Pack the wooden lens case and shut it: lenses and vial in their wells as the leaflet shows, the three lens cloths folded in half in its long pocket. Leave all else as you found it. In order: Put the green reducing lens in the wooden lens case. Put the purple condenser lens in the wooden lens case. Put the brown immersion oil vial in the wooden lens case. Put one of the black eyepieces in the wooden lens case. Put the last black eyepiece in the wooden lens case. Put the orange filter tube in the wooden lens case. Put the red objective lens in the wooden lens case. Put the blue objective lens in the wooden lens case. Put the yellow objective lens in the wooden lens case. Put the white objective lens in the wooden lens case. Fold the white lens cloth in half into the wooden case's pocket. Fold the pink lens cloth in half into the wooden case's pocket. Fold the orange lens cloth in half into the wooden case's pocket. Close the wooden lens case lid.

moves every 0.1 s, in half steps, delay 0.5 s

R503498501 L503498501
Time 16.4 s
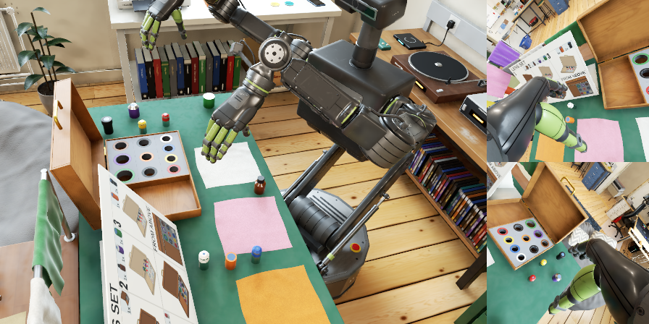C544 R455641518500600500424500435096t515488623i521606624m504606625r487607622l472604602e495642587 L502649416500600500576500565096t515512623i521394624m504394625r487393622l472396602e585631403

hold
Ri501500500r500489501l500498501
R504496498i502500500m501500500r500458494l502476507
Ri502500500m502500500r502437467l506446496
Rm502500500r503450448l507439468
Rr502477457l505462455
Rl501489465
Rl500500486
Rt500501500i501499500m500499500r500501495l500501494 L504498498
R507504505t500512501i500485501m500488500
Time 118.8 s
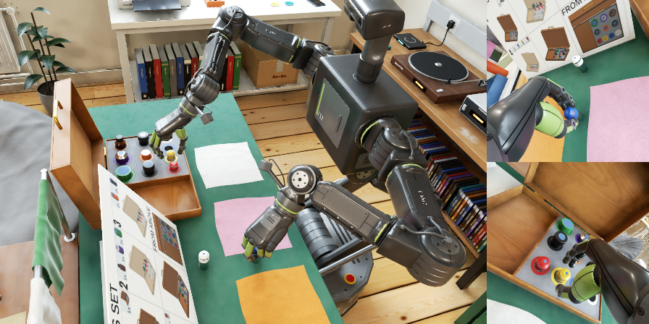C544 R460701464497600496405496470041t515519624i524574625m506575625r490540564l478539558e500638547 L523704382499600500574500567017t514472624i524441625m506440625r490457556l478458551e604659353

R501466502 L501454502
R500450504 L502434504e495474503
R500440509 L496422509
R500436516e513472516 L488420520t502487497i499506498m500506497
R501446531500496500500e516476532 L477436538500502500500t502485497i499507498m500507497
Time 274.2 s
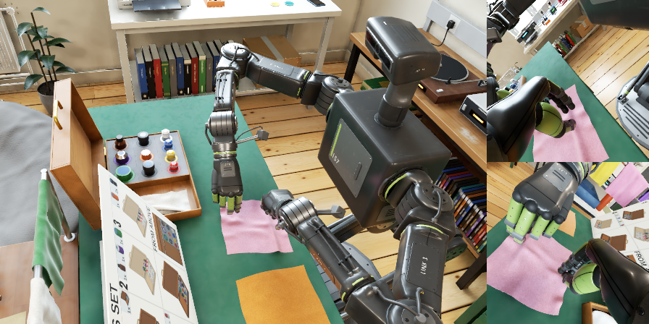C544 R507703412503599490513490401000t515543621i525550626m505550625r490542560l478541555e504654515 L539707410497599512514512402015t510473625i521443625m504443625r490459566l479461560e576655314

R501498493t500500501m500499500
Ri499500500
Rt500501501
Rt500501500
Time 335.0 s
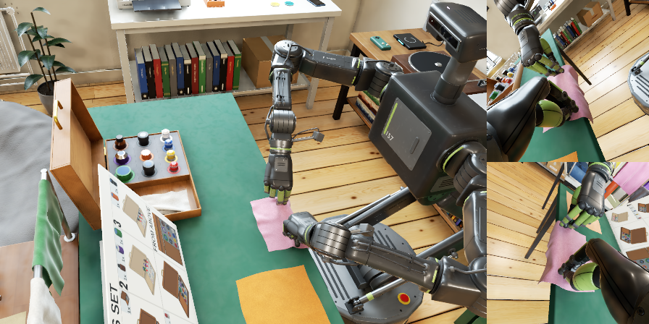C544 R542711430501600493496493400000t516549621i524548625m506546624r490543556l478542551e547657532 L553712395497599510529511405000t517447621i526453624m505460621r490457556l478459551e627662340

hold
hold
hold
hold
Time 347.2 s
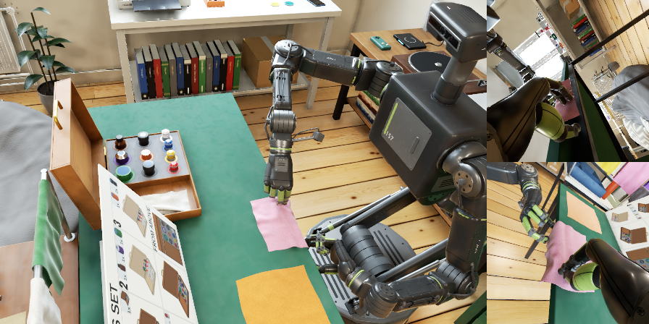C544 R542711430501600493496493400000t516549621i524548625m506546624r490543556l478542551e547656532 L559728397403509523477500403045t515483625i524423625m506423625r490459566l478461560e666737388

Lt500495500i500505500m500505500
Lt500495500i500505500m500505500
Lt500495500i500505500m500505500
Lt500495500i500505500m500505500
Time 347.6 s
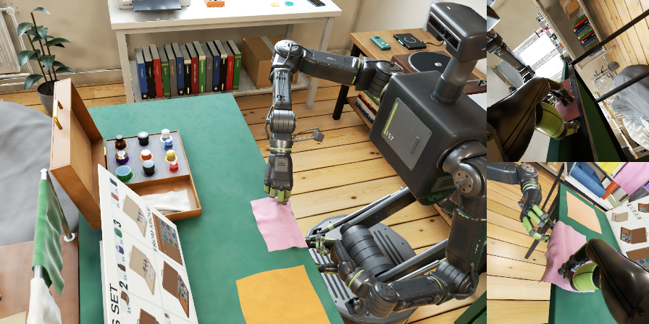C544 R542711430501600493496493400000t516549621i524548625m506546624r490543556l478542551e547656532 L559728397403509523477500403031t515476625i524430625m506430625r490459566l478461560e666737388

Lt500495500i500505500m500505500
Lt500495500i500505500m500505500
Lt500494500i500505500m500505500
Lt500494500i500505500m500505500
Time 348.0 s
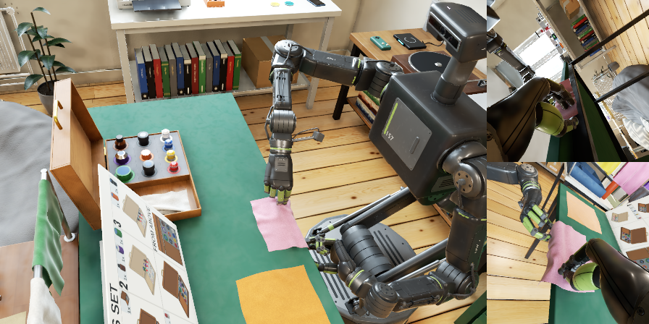C544 R542711430501600493496493400000t516549621i524548625m506546624r490543556l478542551e547656532 L559728397403509523477500403019t515470625i524437625m506436625r490459566l478461560e666737388

Lt500494500i500506500m500505500
Lt500493500i500506500m500505500
Li499506499m500506500
Lt500493499i499506498m500506499
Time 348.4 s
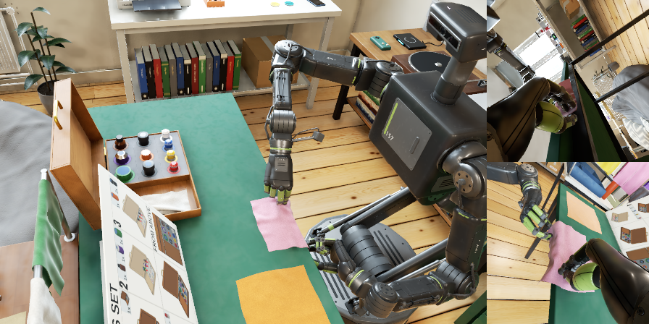C544 R542711430501600493496493400000t516549621i524548625m506546624r490543556l478542551e547656532 L559728397403509523477500403007t515464625i524443626m506442625r490459566l478461560e666737388

Lt501492498
Lt501486495i498507497m499507496r500500498l501499498
Lt502480493i497509497m499510495r500500497
Lt502479493i496509497l501499497
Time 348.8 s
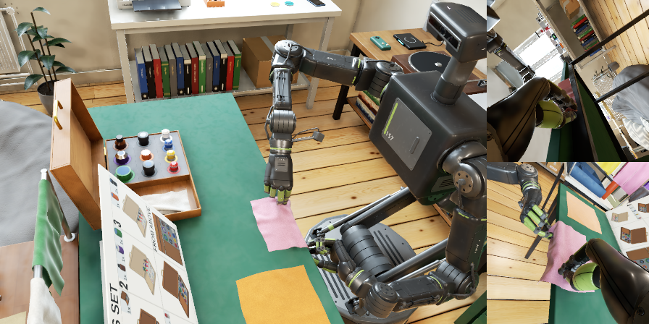C544 R542711430501600493496493400000t516549621i524548625m506546624r490543556l478542551e547656532 L559728397403509523477500403000t515459626i525448626m507447626r490459566l478461560e666737388

Lm498510495r500500497
Li497509497m498511495r500500497l501500498
Ll500500498
Lr500500497l500500498
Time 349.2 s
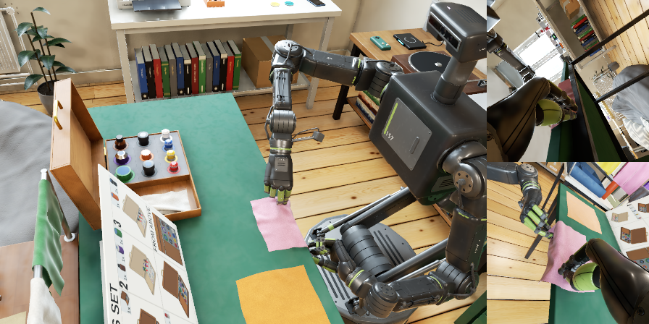C544 R543711430501600493496493400000t516549621i524548625m506546624r490543556l478542551e547656532 L559728397403509523477500403000t514459626i525451625m507448627r490459565l479461559e666737388

Lt502479493l500500498
Lr500499497l500499498
Lr500499497l500499498
Ll500499498
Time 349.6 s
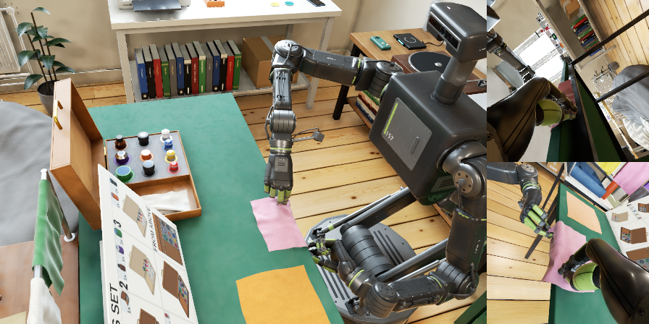C544 R543711430501600493496493400000t516549621i524548625m506546624r490543556l478542551e547656532 L559728397403509523477500403000t514458626i524451625m507449627r490459561l479460556e666737388

Lr500499498l500499498
hold
Lr500499499
hold
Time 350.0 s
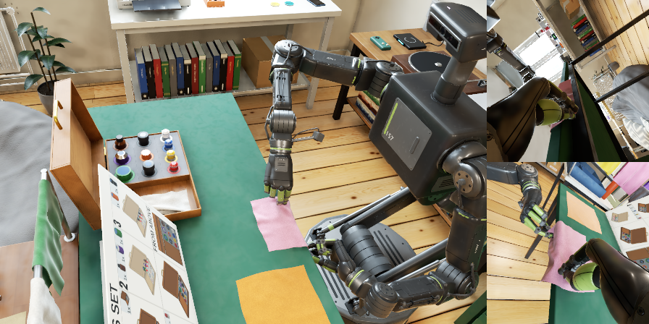C544 R543711430501600493496493400000t516549621i524548625m506546624r490543556l478542551e547656532 L559728397403509523477500403000t514458626i525452625m509449627r490459558l479460553e666737388

hold
hold
hold
hold
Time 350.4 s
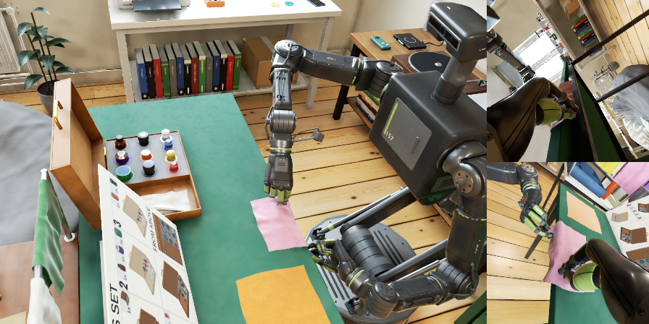C544 R543711430501600493496493400000t516549621i524548625m506546624r490543556l478542551e547656532 L559728397403509523477500403000t514457626i525452625m509449627r490458556l478458551e666737388

hold
hold
hold
hold
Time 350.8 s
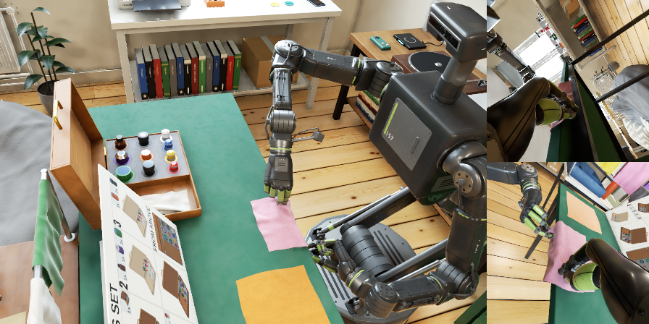C544 R542711430501600493496493400000t516549621i524548625m506546624r490543556l478542551e547656532 L559728397403509523477500403000t514457626i525452625m509449627r490458556l478458551e666737388

hold
hold
hold
hold
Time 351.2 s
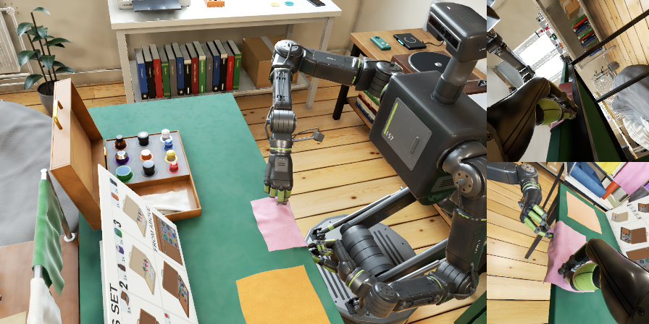C544 R542711430501600493496493400000t516549621i524548625m506546624r490543556l478542551e547656532 L559728397403509523477500403000t514458626i525452625m509448627r490458556l478458551e666737388

hold
hold
hold
hold
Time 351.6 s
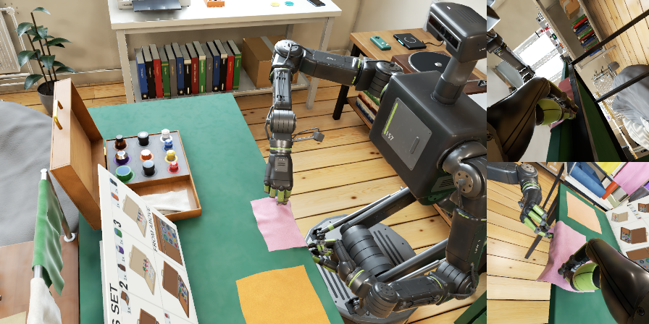C544 R542711430501600493496493400000t516549621i524548625m506546624r490543556l478542551e547656532 L559728397403509523477500403000t514458626i525452625m509448627r490458556l478458551e666737388

hold
hold
hold
hold
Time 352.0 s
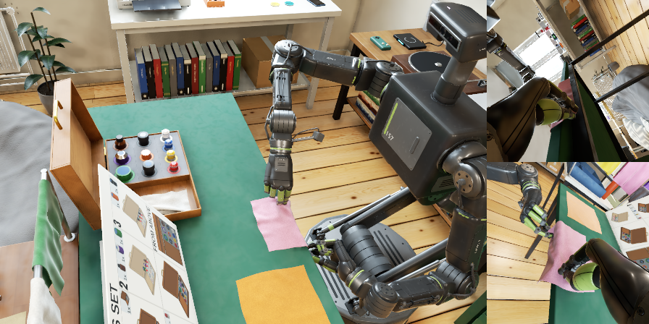C544 R542711430501600493496493400000t516549621i524548625m506546624r490543556l478542551e547656532 L559728397403509523477500403000t514458626i525452625m509448627r490458556l478458551e666737388

hold
hold
hold
hold
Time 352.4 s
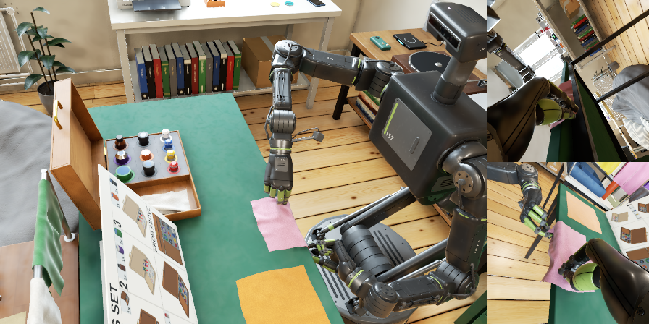C544 R543711430501600493496493400000t516549621i524548625m506546624r490543556l478542551e547656532 L559728397403509523477500403000t514458626i525452625m509448627r490458556l478458551e666737388

hold
hold
hold
hold
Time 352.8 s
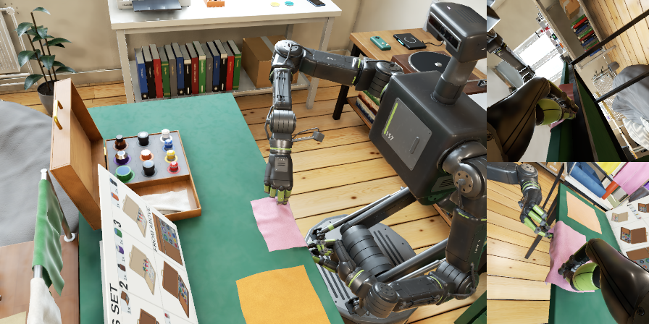C544 R542711430501600493496493400000t516549621i524548625m506546624r490543556l478542551e547656532 L559728397403509523477500403000t514458626i525452625m509448627r490458556l478458551e666737388

hold
hold
hold
hold
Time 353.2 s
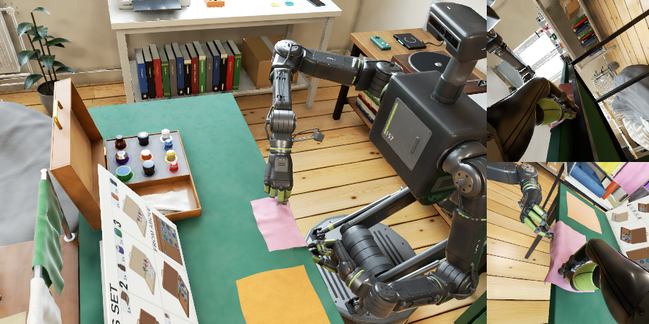C544 R543711430501600493496493400000t516549621i524548625m506546624r490543556l478542551e547656532 L559728397403509523477500403000t514458626i525452625m509448627r490458556l478458551e666737388

hold
hold
hold
hold
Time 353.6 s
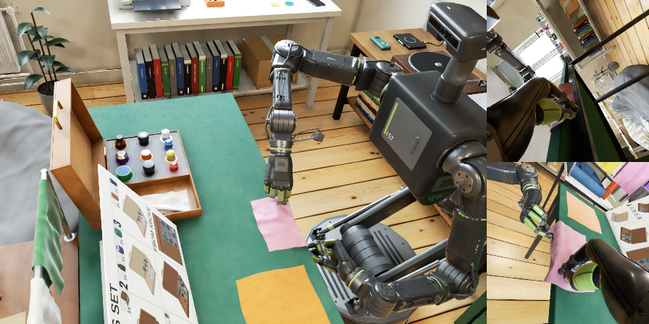C544 R542711430502600493496493400000t516549621i524548625m506546624r490543556l478542551e547656532 L559728397403509523477500403000t514458626i525452625m509448627r490458556l478458551e666737388

hold
hold
hold
hold
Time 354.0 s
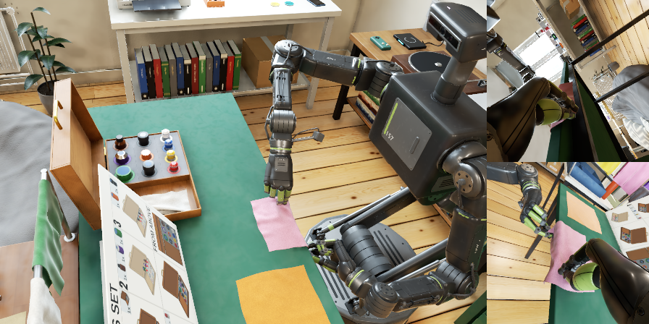C544 R542711430501600493496493400000t516549621i524548625m506546624r490543556l478542551e547656532 L559728397403509523477500403000t514458626i525452625m509448627r490458556l478458551e666737388

Re503468496
Re505442488
Re507436484
Re510438481
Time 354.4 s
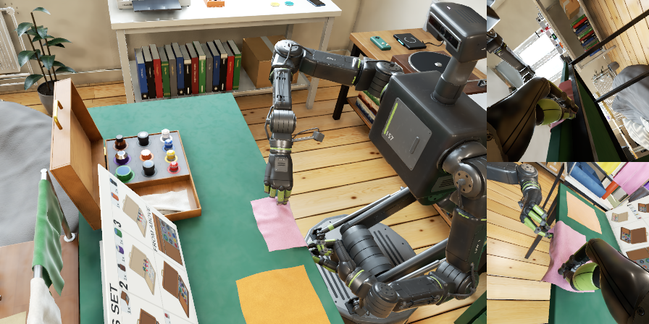C544 R542711430501600493496493400000t516549621i524548625m506546624r490543556l478542551e547656532 L559728397403509523477500403000t514458626i525452625m509448627r490458556l478458551e666737388

Re512440477
Re513444474
Re513450474
R501502502e513454474
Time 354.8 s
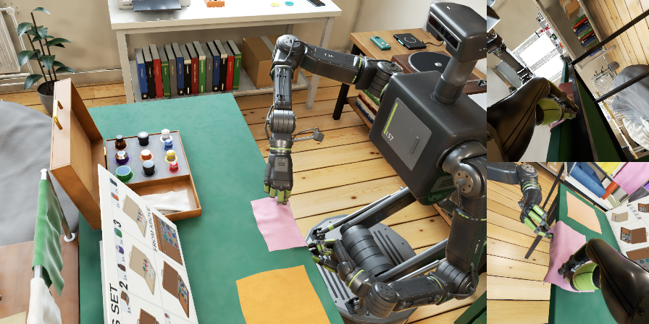C544 R543711430501600493496493400000t516549621i524548625m506546624r490543556l478542551e548647530 L559727397403509523477500403000t514458626i525452625m509448627r490458556l478458551e666737388

Re513460474
Re514466476
R499498503t503520489i495487494m499490494e513472482
R499488503t501505496i498497498m500502498r500499502l500499501e509482495
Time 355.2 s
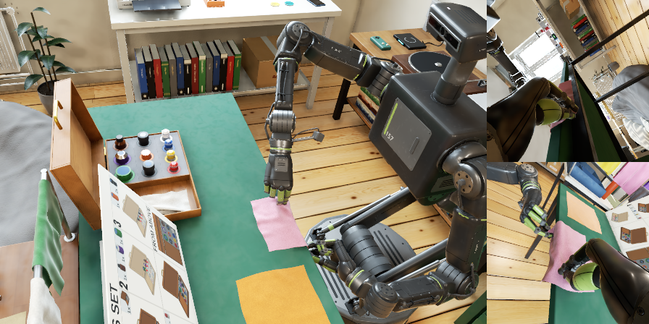C544 R543711430502600493496493400000t516549621i524548625m506546624r490543556l478542551e551635526 L559727397403509523477500403000t514458626i525452625m509448627r490458556l478458551e666737388

R499478503t499481503i501514501m501517501r500498507l501498506e506490506
R501474502t500472504i501526501m501530504r500498506l501498507e503494510
R501476502497504499500i500523500m501525503e500500516
R499482503490510494500t499479501i499515499m500516500r500500502l500500503
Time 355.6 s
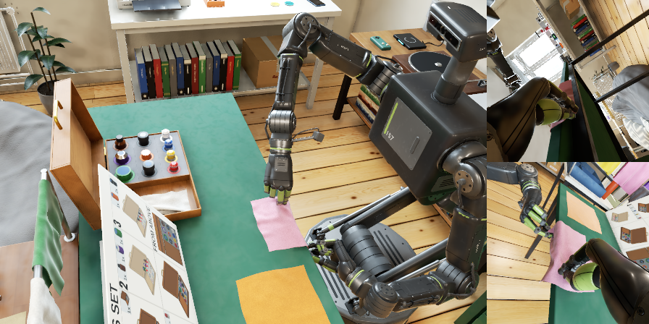C544 R543711430502600493496493400000t516549621i524548625m506546624r490543556l478542551e553628521 L559728397403509523477500403000t514458626i525452625m509448627r490458556l478458551e666737388

R501488506482516487500i499506499m500505499r500500502
R506492511476520486500t500495500r500500502
R509494513476522486500r500500502
R513494516476522486500
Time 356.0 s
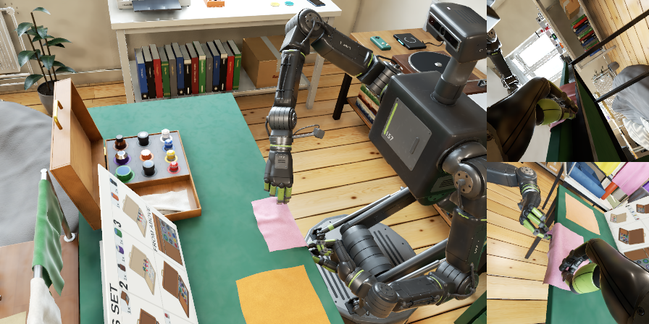C544 R543707431502600493496493400021t516531624i525567626m506567626r490541562l479539557e554626523 L559727397403509523477500403000t514458626i525452625m509448627r490458556l478458551e666737388

R515494515476522486500
R516496516476522486500
R516500516478522485500
R516502516479520487500
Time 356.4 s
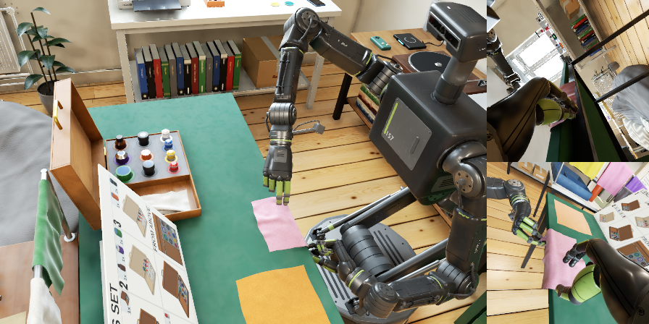C544 R544705431509597479482481403044t515517624i524576625m506576625r490540565l478539559e554629531 L559728397403509523477500403000t514458626i525452625m509448627r490458556l478458551e666737388

R516502516477520488500e499526530
R517502518476520486500e497534536
R517502518478522485500e498536533
R516502516478522485500e498536529
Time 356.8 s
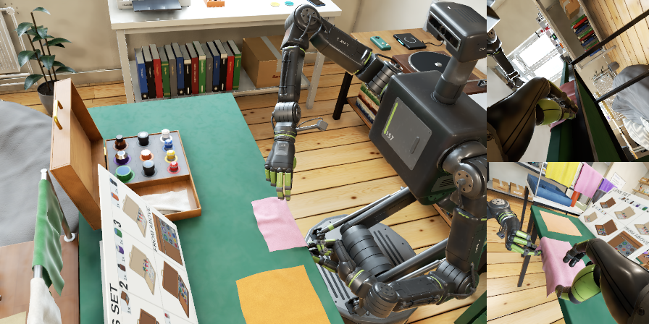C544 R547705434514591460464467413044t515517625i524576625m506576625r490540566l479540559e555629537 L559728397403509523477500403000t514458626i525452625m509448627r490458556l478458551e666737388

R518504515476520486500
R519504514476520486500
R519502514477522488500e496558530
R519504514477522488500e498570533
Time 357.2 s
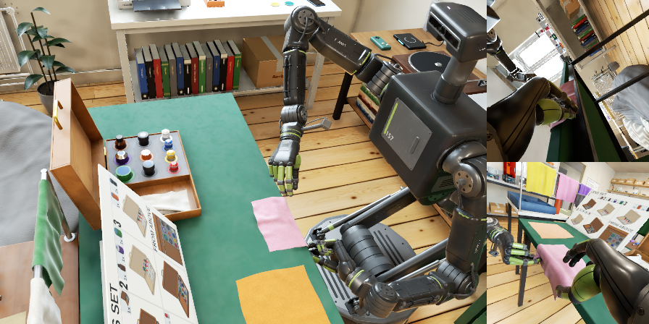C544 R550705436516581443448458426044t515517625i524576625m506576625r490540566l479540559e555635544 L559728397403509523477500403000t514458626i525452625m509448627r490458556l478458551e666737388

R518504515476520486500e502574533
R517506514478520485500e505574525
R518508513478522485500e503576519
R518512513476522486500e508584514
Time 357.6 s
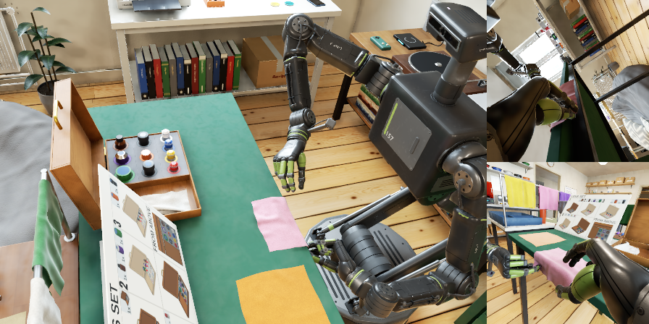C544 R554705439514568428433453443044t515517625i524576625m506576625r490540566l479540559e554645550 L559727397403509523477500403000t514458626i525452625m509448627r490458556l478458551e666737388

R516514512476520486500e511582508
R514516508476520486500e508574498
R512520505476522486500
R509522504477522488500
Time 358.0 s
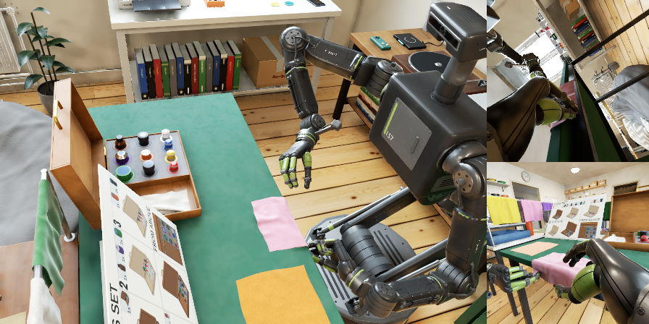C544 R558706441508554416420453462044t515517625i524576625m506576625r490540566l479540559e555661555 L559728397403509523477500403000t514458626i525452625m509448627r490458556l478458551e666737388

R508522502477522488500
R507522501476520486500
R505524502476520486500
R504522500476522486500
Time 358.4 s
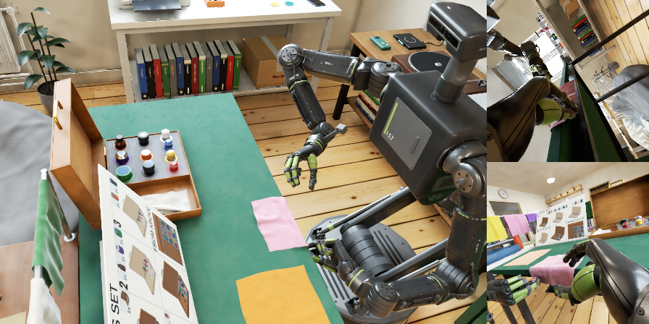C544 R560708443499538407411457484044t515517625i524576625m506576625r490540566l479540559e556677555 L559727397403509523477500403000t514458626i525452625m509448627r490458556l478458551e666737388

R504522500476522486500
R504522500476522486500e515556464
R504522500479522487500
R505522497479522487500
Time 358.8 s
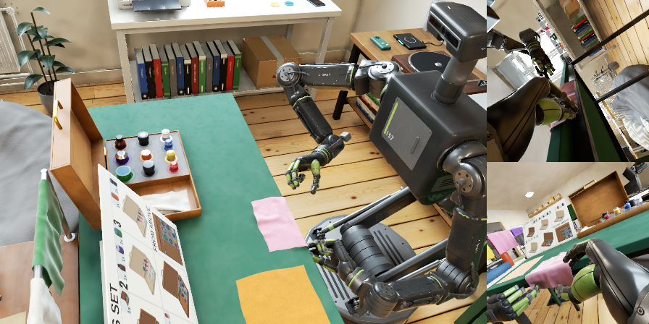C544 R561713444487522403406466505044t515517625i524576625m506576625r490540566l479540559e558691550 L559727397403509523477500403000t514458626i525452625m509448627r490458556l478458551e666737388

R505522497476520486500
R505522497476520486500
R504522498480520488500e535550476
R501520497486514492500e533540486
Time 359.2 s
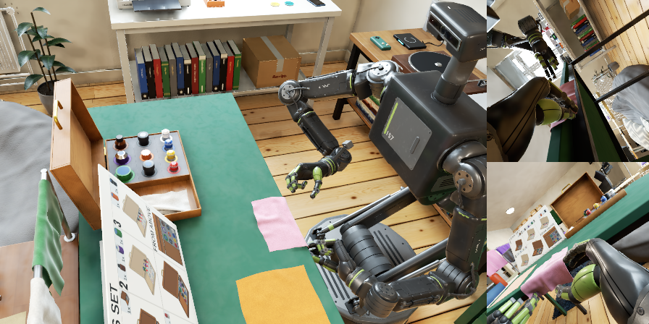C544 R561717444473507404405479525044t515517625i524576625m506576625r490540566l479540559e562704543 L559728397403509523477500403000t514458626i525452625m509448627r490458556l478458551e666737388

R498520496493508495500e525526495
R495518496
R493516495
R492512493
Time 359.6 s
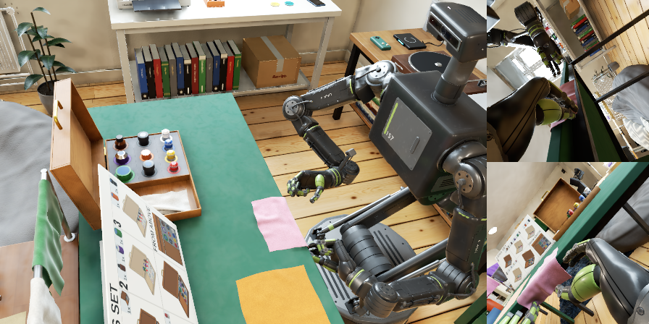C544 R562722443459495409409494541044t515517625i524576625m506576625r490540566l479540559e568715536 L559727397403509523477500403000t514458626i525452625m509448627r490458556l478458551e666737388

R493508492
R495504496
R496502497
hold
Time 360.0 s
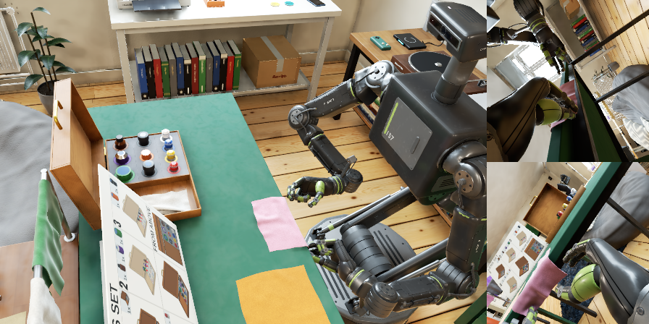C544 R561726442454491412411499546044t515517625i524576625m506576625r490540566l479540559e572719535 L559727397403509523477500403000t514458626i525452625m509448627r490458556l478458551e666737388

R500500500
hold
hold
R495500498
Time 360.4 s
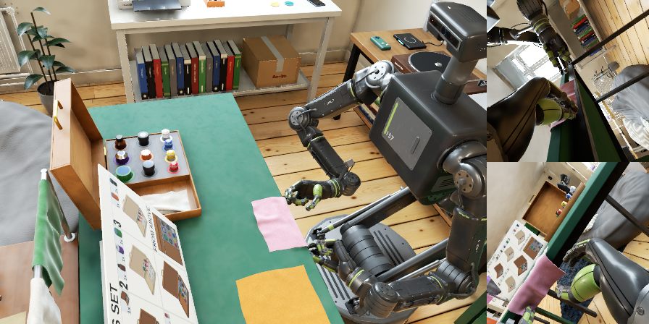C544 R560727441454491412411499546044t515517625i524576625m506576625r490540566l479540559e572719535 L559727397403509523477500403000t514458626i525452625m509448627r490458556l478458551e666737388

R486500496
R476498493
R468500492
R465500490
R465500487e486490492
R472500479e488494482
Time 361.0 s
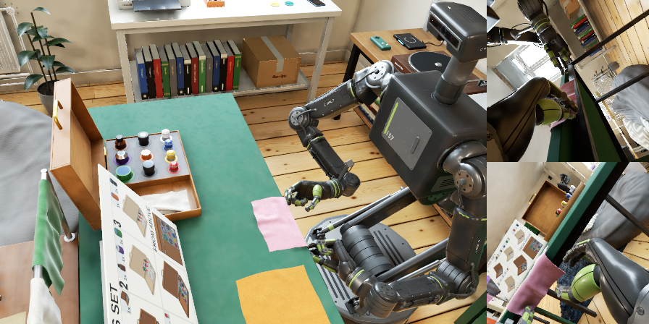C544 R559728440454492412411499546044t515517625i524576625m506576625r490540566l479540559e572719534 L559727397403509523477500403000t514458626i525452625m509448627r490458556l478458551e666737388

R482502471e493500474
R495500471499500498500e498504471
R504500475
R504500482
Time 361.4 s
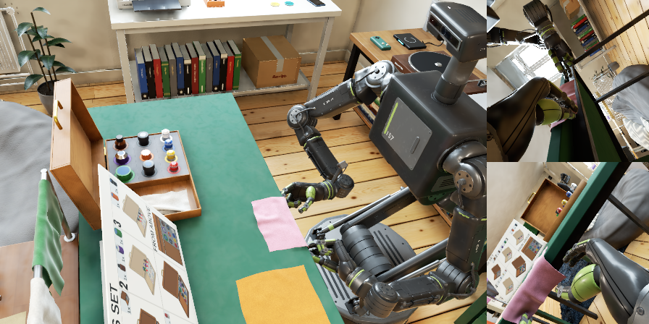C544 R552728438454491412411499546044t515517625i524576625m506576625r490540566l479540559e569717534 L559727397403509523477500403000t514458626i525452625m509448627r490458556l478458551e666737388

R503500489
hold
hold
hold
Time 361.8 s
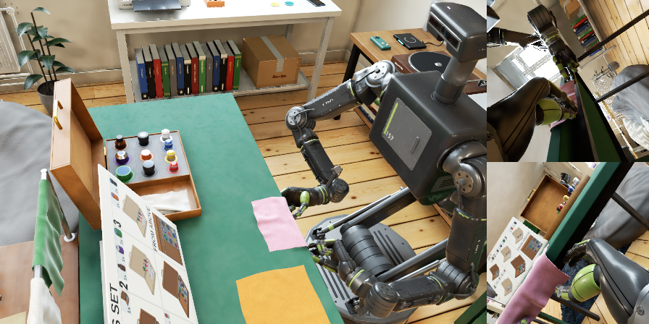C544 R549728432454491412411500546044t515517625i524576625m506576625r490540566l479540559e569717528 L559727397403509523477500403000t514458626i525452625m509448627r490458556l478458551e666737388

R500498500t500506500i500495500m500495500
hold
R499496498i500495500m500495500
Rt500505500i500495500m500495500
